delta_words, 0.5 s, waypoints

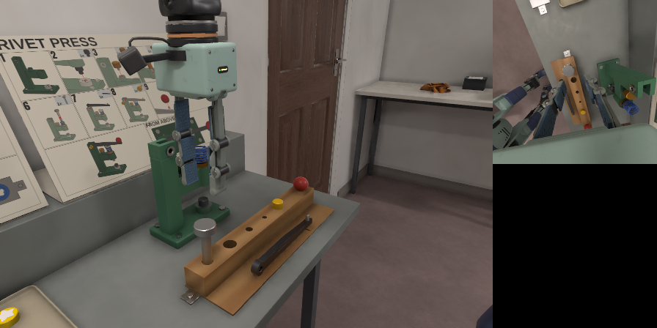R -67 193 432, 0 100 1, -80 0 60, 44. Base. Camera 375, -1 38 92, 100 1 0

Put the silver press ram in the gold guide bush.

R left 1 down 34 near 24 tipaway 0 B500500500
